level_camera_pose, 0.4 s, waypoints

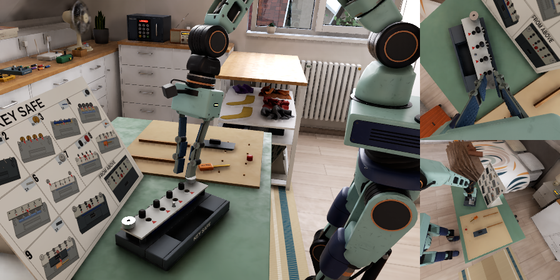R -39 373 707, -14 97 -20, -84 -1 54, 21. Base. Camera 476, 2 40 92, 100 -5 0
R490593427486597480416499554021 B500500500

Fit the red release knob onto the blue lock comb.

R512590455493599490432503573026
